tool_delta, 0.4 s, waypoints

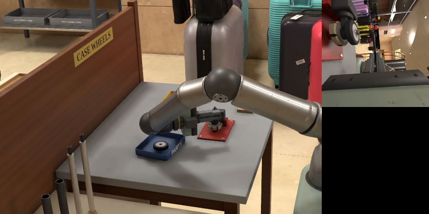R 139 781 1622, 98 0 18, 0 -100 -1, 4. Base. Camera 885, -3 42 91, 100 6 0

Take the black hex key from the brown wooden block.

R500499500500500499512 B500500500
